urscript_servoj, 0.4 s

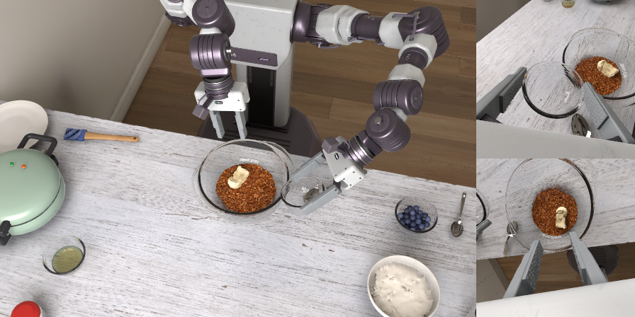R joints 146 -5 -129 72 -42 57 5, 548 69 962, 18 21 -96, -1 -98 -22, 46. L joints -42 133 42 79 -20 47 79, 655 254 946, 44 -67 -60, -90 -36 -26, 96. Torso joints 427. Camera 1274 301 1923, -56 -17 -81, -25 97 -3
servoj([2.5521, -0.0805, -2.2479, 1.2569, -0.7395, 1.0023, 0.0795]) # right
rq_move(143) # right
servoj([-0.7385, 2.3200, 0.7353, 1.3753, -0.3465, 0.8118, 1.3863]) # left
rq_move(20) # left
set_torso([0.427])

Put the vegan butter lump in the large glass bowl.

servoj([2.5528, -0.0814, -2.2497, 1.2542, -0.7402, 1.0072, 0.0777]) # right
servoj([-0.9292, 2.1895, 0.8357, 1.3910, -0.2566, 0.7645, 1.5473]) # left
rq_move(44) # left
